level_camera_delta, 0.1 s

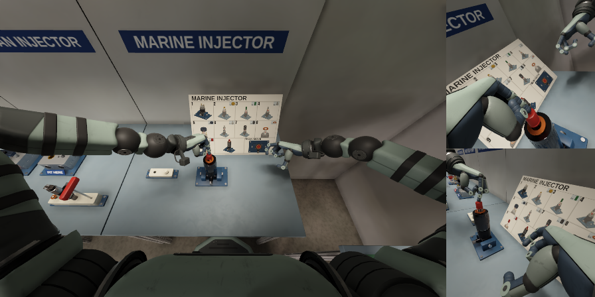R 182 499 300, -60 73 -34, -49 0 87, 35, tips 13 7 93, 13 71 93, 5 37 62, -8 34 55. L -55 476 322, 45 89 -5, -49 20 -85, 0, tips 18 -37 68, 15 -38 103, 5 -37 63, -9 -33 56. Base. Head 0 54. Camera 679, 0 81 58, 100 0 0

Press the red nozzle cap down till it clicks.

R500500501500500500501t500500500i500500500m500500500r500500500 L498517496497500502500t500500500i499496502m500500500r500500500 B500500500
